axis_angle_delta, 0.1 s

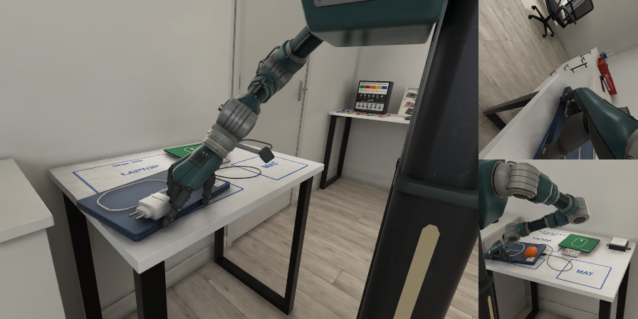R 302 110 767, 34 2 -94, -4 100 0, 73, tips 20 -12 123, 18 107 123, 6 44 74, -10 40 66, -21 39 60. Base. Camera -38 430 1027, 52 -80 -30, -83 -56 5

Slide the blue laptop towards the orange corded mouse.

position: 4.5 -0.9 -0.2; rotation: -0.10 -0.13 -0.99 2.5; gripper: 7.2; thumb: -0.9 0.0 0.0; index: -0.3 -0.1 0.0; middle: 0.0 0.0 0.0; ring: 0.0 0.0 0.0; little: 0.0 0.0 0.0
base: 0.0 0.0 0.0
